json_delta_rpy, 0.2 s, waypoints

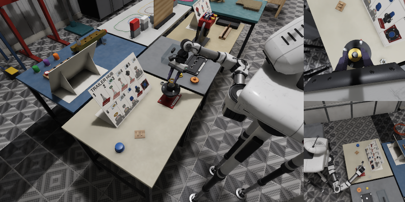R 650 -31 191, 1 49 -87, 100 -1 0, 38. Base. Camera 192 643 944, 44 -47 -77, -73 -68 0

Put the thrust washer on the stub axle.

{"arm": {"position": {"x": 0.6, "y": 0.7, "z": -16.6}, "rotation": {"roll": 0.1, "pitch": -0.3, "yaw": -0.7}, "grip": 0.22}, "base": {"forward": 0.1, "left": 0.5, "turn_left": 0.0}}
